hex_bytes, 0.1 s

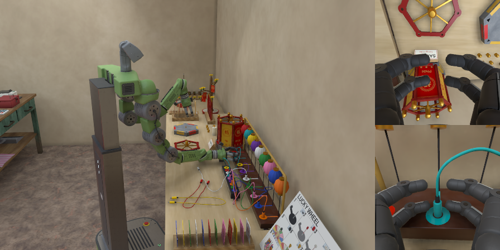R 341 957 2046, 100 0 10, 10 -1 -100, 25, tips 18 -21 131, 18 20 131, -18 19 131, -18 -19 131. L 15 786 2351, 25 96 16, -12 -13 98, 21, tips 19 18 131, 18 -18 131, -18 -19 131, -18 19 131. Base. Camera 1019, 0 34 94, 100 0 0

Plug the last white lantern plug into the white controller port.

8008077F3800800800D427F48048018007F18028008008008008008008047FF7FC800800800D64800800800800800800800800800800800800800800800
